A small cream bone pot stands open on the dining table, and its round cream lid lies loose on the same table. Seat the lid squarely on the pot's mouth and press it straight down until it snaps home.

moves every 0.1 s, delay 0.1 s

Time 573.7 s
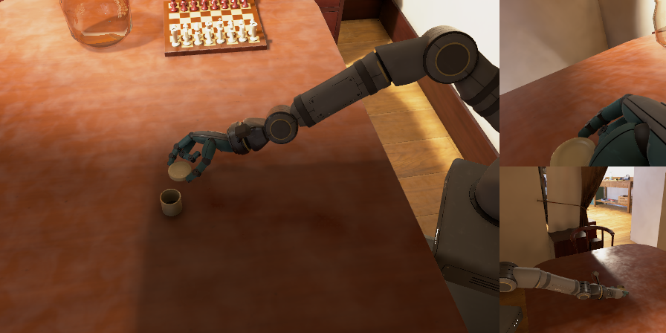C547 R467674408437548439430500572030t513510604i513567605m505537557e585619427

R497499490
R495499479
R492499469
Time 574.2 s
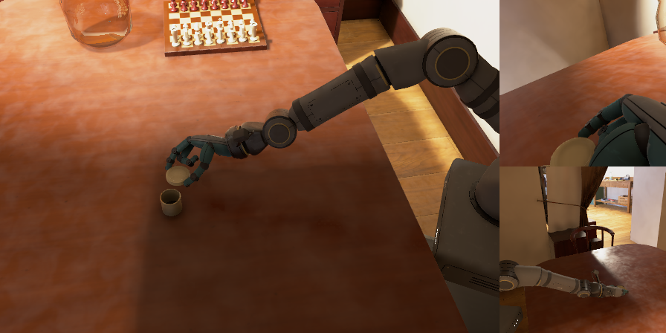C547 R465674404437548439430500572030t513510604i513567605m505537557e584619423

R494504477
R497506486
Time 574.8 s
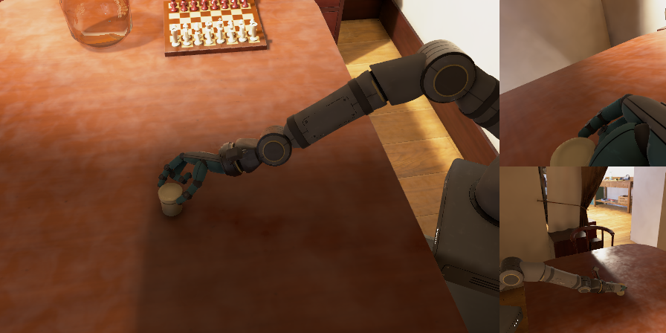C547 R463676396437548439430500572030t513510604i513567605m505537557e581621416

R501505500
hold
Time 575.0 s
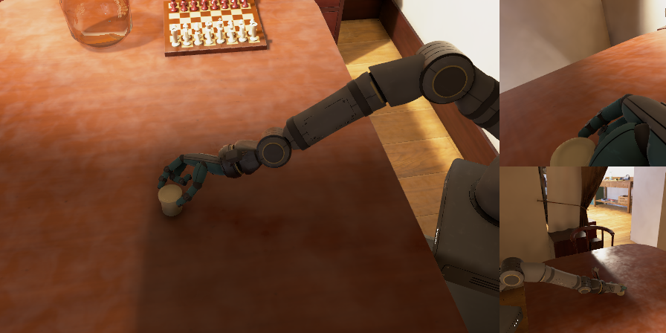C547 R463677395437548439430500572030t513510604i513567605m505537557e581621416

hold
R500501501
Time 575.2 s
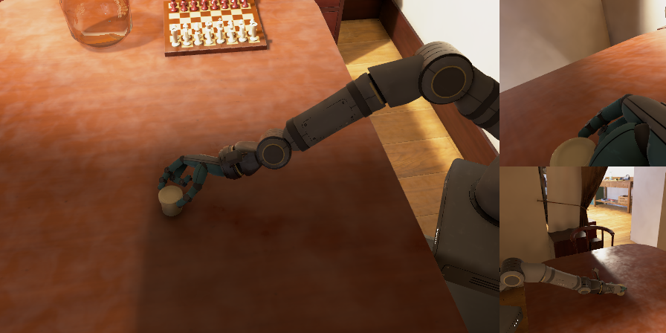C547 R463678395437548439430500572030t513510604i513567605m505537557e580622416

hold
hold
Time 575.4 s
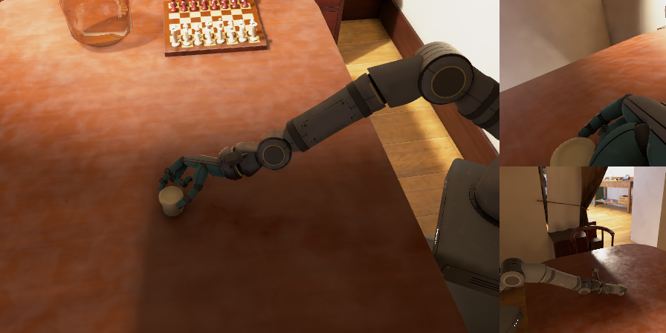C547 R463678395437548439430500572030t513510604i513567605m505537557e580622416

hold
Rt500503500
Rt500501500i500499500
Rt500499500i500501500
Rt500499500i500502500
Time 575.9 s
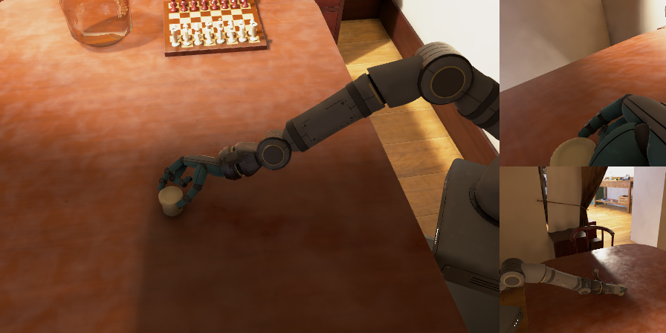C547 R463678395437548439430500572030t513509604i513567605m505537557e580622416

Rt500498500i500502500
Rt500497500i500503500
Rt500497500
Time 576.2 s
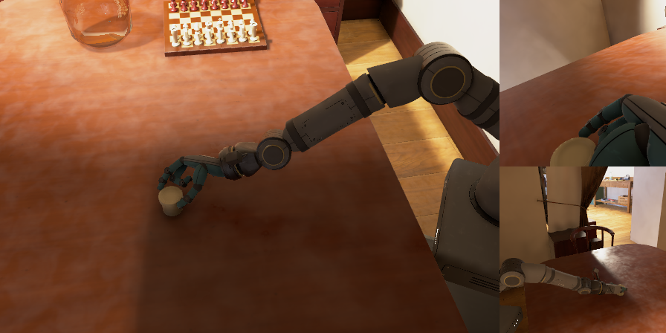C547 R463678395437548439430500572032t513508604i513569605m505537557e580622416

Rt500498500i500503500m500500502
Rm500500504
Rm500500504
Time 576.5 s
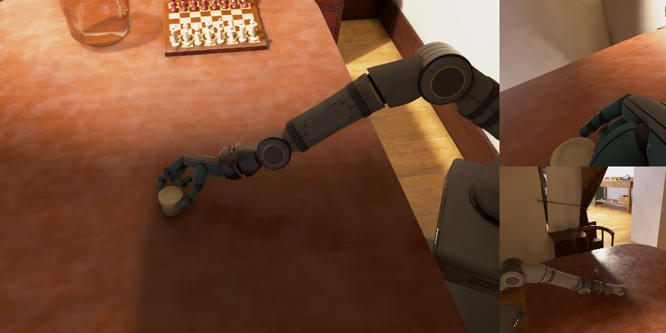C547 R463678395437548439430500572035t513506604i513571605m505537558e580622416

Rm500500503
R501495500m500500502
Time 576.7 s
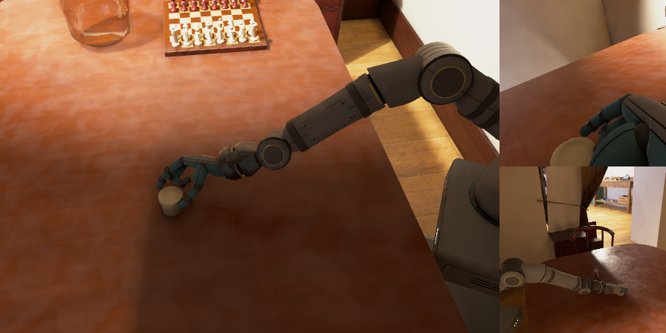C547 R463678395437548439430500572036t513506604i513572605m505537561e580622416

R501491500t500501500
R503488498
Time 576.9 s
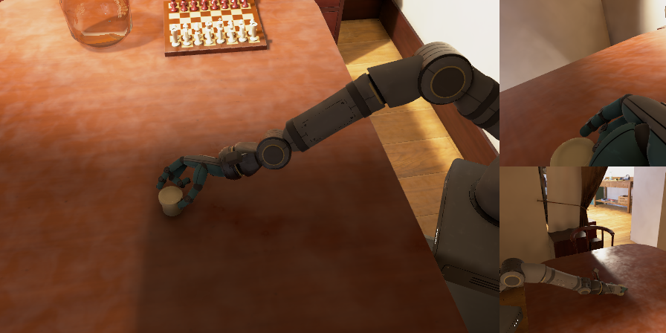C547 R463678395437548439430500572036t513505604i513572605m505537562e580622416

R505488496
R511491491e508487490
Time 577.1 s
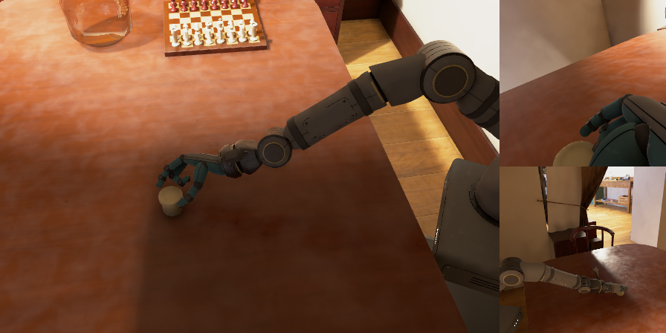C547 R463676395437548439430500572036t513506604i513572605m505537562e581621416

R515495487
R516498486
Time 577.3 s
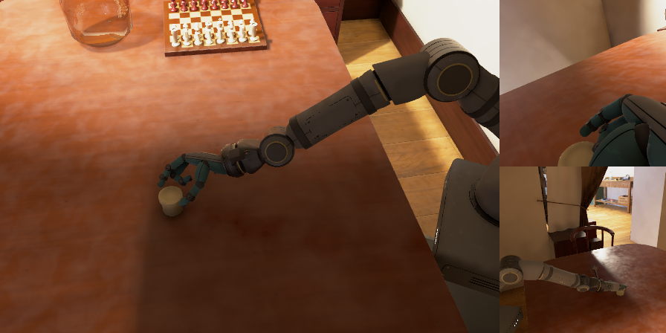C547 R465675394437548439430500572035t513506604i513572605m505537562e582619415

R514501487
R510504492
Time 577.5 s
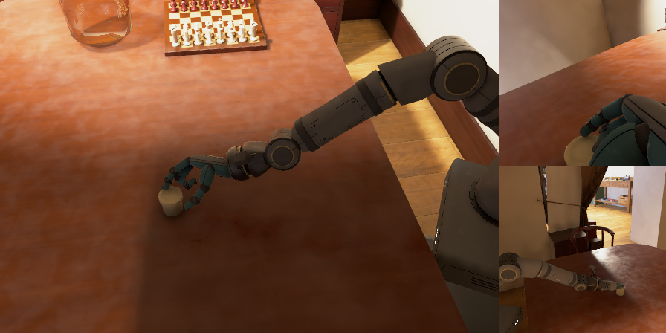C547 R467675391437548439430500572035t513506604i513572605m505537562e583617413

R506507495
R504509498
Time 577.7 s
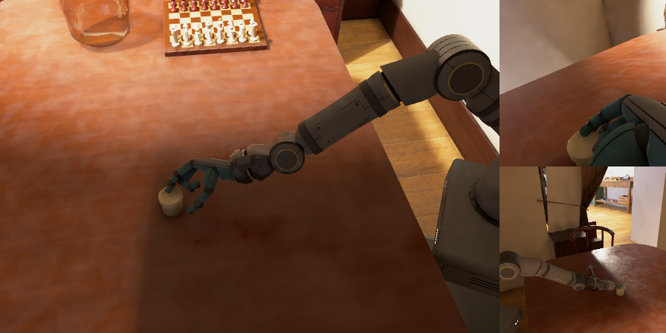C547 R469675390437548439430500572035t513506604i513572605m505537562e584616412

R502510500
R502512500
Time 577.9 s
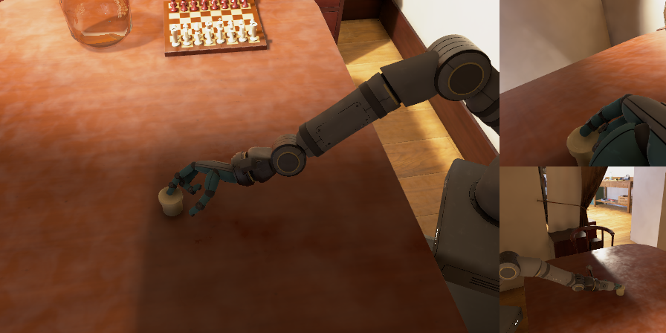C547 R469676390437548439430500572036t513506604i513573605m505537562e584616412

R502513500
R502513500
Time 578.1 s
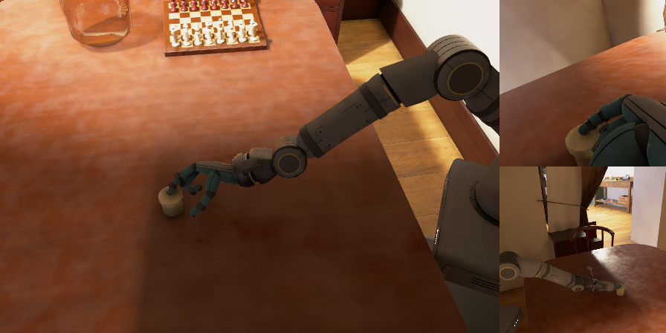C547 R469677390436548439430499572036t513506604i515573605m505537562e584616412

Ri496499500
hold
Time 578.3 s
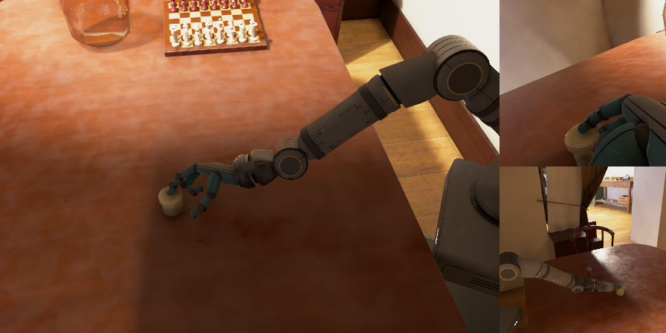C547 R470678390436547439430498572036t513506604i517574605m505537562e584617413

R500509500i494498500
hold
